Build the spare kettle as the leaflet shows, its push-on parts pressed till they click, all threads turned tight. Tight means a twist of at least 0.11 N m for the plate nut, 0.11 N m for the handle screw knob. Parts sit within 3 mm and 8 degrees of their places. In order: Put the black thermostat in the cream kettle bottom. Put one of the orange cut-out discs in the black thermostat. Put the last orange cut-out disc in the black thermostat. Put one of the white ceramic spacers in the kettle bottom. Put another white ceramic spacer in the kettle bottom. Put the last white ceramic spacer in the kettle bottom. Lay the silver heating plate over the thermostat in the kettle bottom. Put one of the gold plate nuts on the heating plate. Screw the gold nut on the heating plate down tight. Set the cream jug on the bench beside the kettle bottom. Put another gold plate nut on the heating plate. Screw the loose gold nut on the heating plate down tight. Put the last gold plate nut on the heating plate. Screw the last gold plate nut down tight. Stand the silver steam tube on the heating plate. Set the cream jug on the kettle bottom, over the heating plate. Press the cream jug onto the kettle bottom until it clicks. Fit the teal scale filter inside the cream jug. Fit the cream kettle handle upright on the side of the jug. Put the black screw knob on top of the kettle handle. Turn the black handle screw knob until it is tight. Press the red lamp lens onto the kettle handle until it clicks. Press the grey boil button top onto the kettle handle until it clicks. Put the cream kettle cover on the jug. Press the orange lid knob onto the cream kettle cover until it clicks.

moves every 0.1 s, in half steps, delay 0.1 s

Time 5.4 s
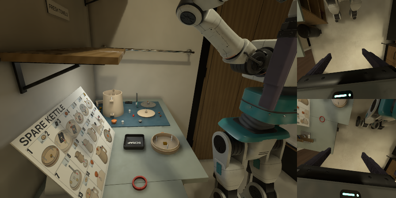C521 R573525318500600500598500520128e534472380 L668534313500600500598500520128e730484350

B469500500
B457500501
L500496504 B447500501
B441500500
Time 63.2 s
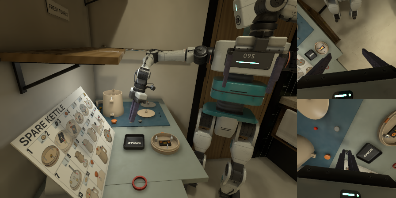C521 R484600429478597488549500413013e509519510 L591534380500600500591500460128e664484374

R598488411500428500500
R598490413500428500500
R598488413500430500500
R596488415500432498500
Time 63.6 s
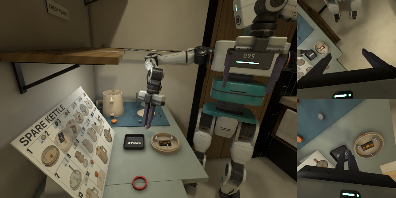C521 R506598410488597479587500451013e508526499 L591534380500600500591500460128e664484374

R590492419498434498500
R571504436498446500500
R550516458498458500500
R527524477500472500500
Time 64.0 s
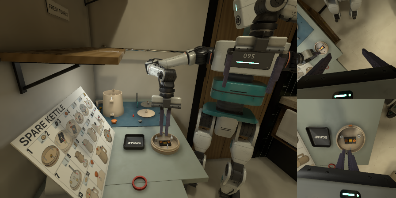C521 R525596393499597476600500496013e509533483 L591534380500600500591500460128e664484374

R510528492500484500500
R502518500
hold
hold
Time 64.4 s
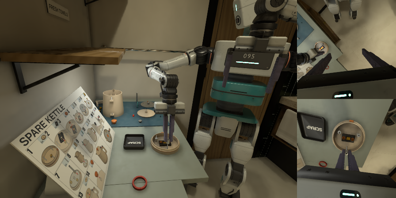C521 R528601390503597476599500511013e511536480 L591534380500600500591500460128e664484374

hold
R500502500
hold
R500500500
hold
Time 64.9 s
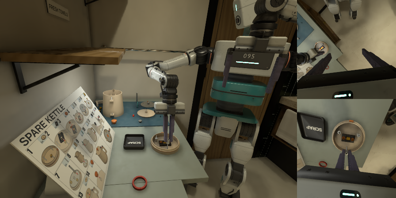C521 R528601390503597476599500511013e511536480 L591534380500600500591500460128e664484374

hold
R500504500
R500508500
R500512500500498500500
R500516500
R500522500
